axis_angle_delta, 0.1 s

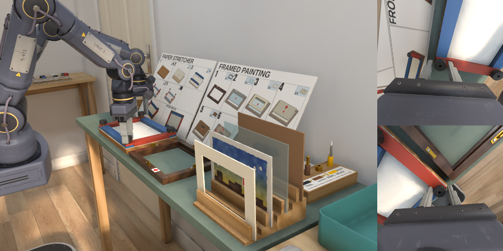R 392 -277 54, -1 0 -100, -65 -76 1, 38. L 553 -25 54, 0 0 -100, -99 -12 0, 38. Base. Camera -2 -1338 440, 48 82 -31, 85 -52 -5

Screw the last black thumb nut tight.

right position: 0.0 0.0 0.0; rotation: 0.00 0.00 1.00 14.0; gripper: 0.0
left position: -0.1 0.0 -0.1; rotation: 0.00 0.00 1.00 14.0; gripper: 0.0
base: 0.0 0.0 0.0
